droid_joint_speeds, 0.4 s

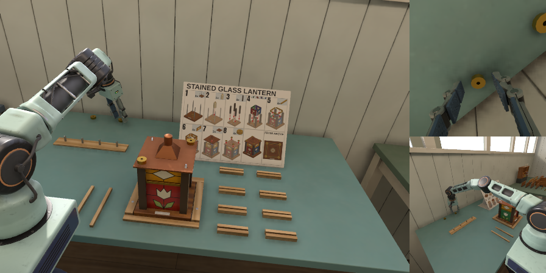R joints 11 75 47 45 -63 64 60, 775 26 32, 24 -15 -96, 53 85 0, 54. Torso joints 358. Base. Camera -375 -400 657, 86 2 -51, 7 -99 8

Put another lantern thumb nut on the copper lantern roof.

[-0.01, 0.02, -0.01, -0.02, 0.00, -0.01, 0.00, 0.61, 0.000, 0.000, 0.000, 0.000]
